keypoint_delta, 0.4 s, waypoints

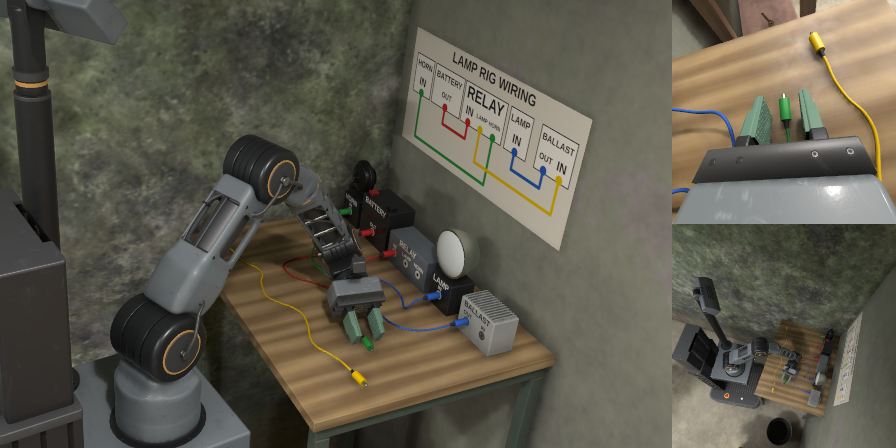R 149 925 1313, 31 49 -81, -93 0 -36, 36. Base. Camera 951, 5 47 88, 100 -10 0

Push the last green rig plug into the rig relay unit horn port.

R500502500466499487533499513 B500500500
